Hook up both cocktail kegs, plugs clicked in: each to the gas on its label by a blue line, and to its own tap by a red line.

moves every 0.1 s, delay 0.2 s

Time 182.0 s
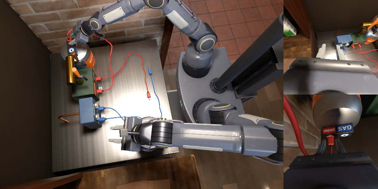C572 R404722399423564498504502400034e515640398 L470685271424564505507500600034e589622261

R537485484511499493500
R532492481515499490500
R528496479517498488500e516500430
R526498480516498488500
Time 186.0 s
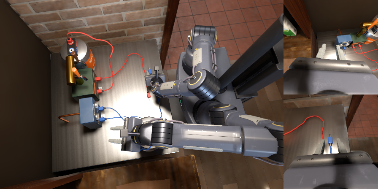C572 R512773376485567573598500520040e555666315 L470685271424564505507500600034e589622261

hold
R497505505
R495510510
R495515511
R498517509
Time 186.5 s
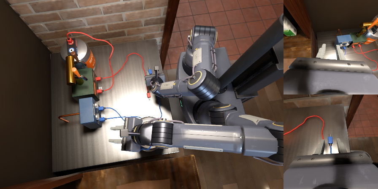C572 R512774377485567573598500520040e555666315 L470685271423564505507500600034e589623261

R500516508
R500512506
R500507504
hold
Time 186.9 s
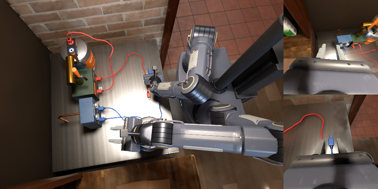C572 R510780380485567573598500520040e550674313 L470685271424564505507500600034e589623261

R501501501500500500460
hold
hold
hold
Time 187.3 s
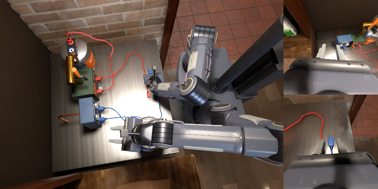C572 R510782381484567573598501520040e550676313 L470685271424564505507500600034e589623261

hold
hold
hold
hold
R501489501
